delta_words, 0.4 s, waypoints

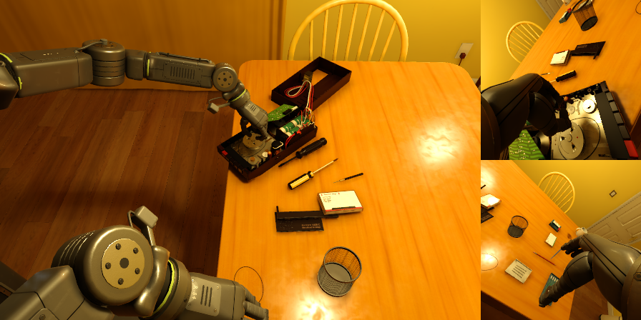R -35 468 128, 0 100 0, 100 0 -6, 81, tips 13 -10 103, 18 89 104, 3 90 105, -11 90 102, -24 88 86. L 23 705 673, 0 100 0, -89 0 47, 5, tips 14 -26 91, 15 -51 92, 5 -36 62, -8 -34 56, -18 -33 50. Camera 808, -2 77 64, 100 2 0

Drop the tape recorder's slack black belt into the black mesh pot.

R left 7 near 33 tipaway 0 L left 1 down 34 tipaway 0 close 1t500499499i500501499m501500500r500501500l500500499
